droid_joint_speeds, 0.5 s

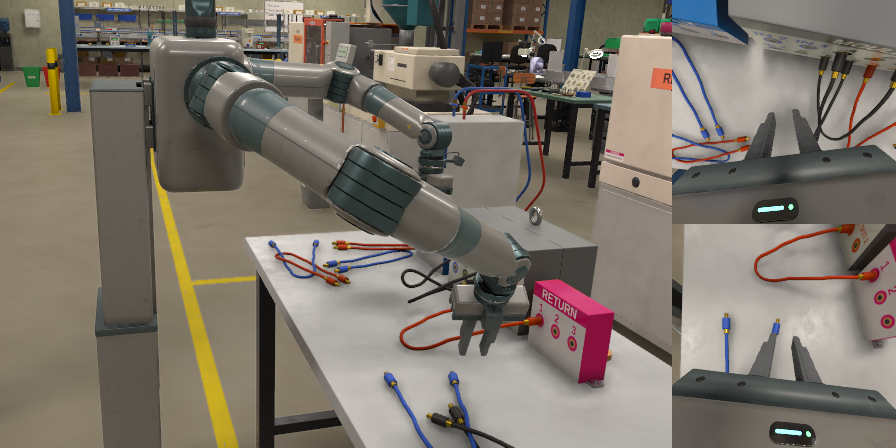R joints 62 74 -91 100 -74 46 -64, 517 -401 955, 13 48 -87, 97 -25 0, 29. L joints 88 25 -108 88 -88 72 -100, 635 114 1019, -5 -2 -100, 30 -95 0, 32. Torso joints 894. Base. Camera -98 -1466 1544, 29 92 -28, 96 -29 3

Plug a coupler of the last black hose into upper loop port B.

[-0.21, -0.04, 0.15, -0.54, 0.16, 0.71, -1.51, 0.77, -0.26, 0.43, 0.12, 0.03, 0.50, 0.04, -0.09, 0.77, 0.001, 0.000, 0.000, 0.000]
